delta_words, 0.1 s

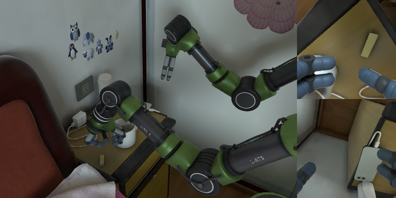R 75 662 1145, -17 98 7, -17 4 -98, 82, tips 0 -50 145, 12 49 146, -12 49 147. L -142 759 805, 11 97 21, -96 16 -21, 27, tips 0 23 130, 12 -21 131, -12 -21 131. Camera 827, 0 58 82, 100 1 0

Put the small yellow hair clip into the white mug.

R right 0 open 1t500500500i500501500m500500500 L left 24 down 24 near 13 tipnear 10 cw 7 tipleft 6t500500500i500500500m500500500
